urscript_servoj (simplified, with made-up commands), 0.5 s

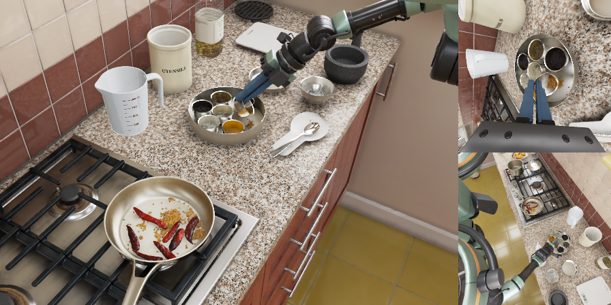R joints 79 91 -117 114 -102 23 89, 506 -55 80, 54 40 -75, -57 -48 -67, 4. Torso joints 621. Camera -25 714 772, 43 -59 -68, -79 -61 3
servoj([1.3788, 1.5924, -2.0467, 1.9907, -1.7761, 0.4009, 1.5534])
rq_move(242)
set_torso([0.621])

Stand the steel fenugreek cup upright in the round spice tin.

servoj([1.0391, 1.7592, -2.0098, 1.7698, -1.3433, 0.8833, 1.0257])
rq_move(243)
